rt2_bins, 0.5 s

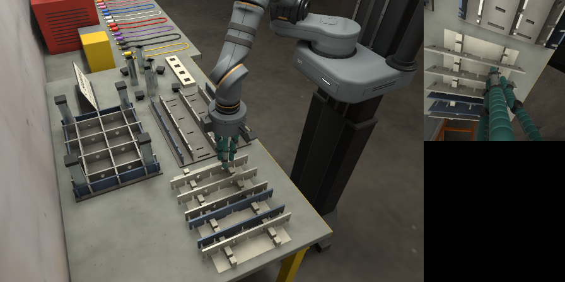R 500 123 90, -1 -1 -100, -52 -85 1, 24. Base. Camera 806 684 783, -30 -65 -70, -91 42 0

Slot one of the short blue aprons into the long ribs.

0 168 205 128 127 129 55 206 128 128 128
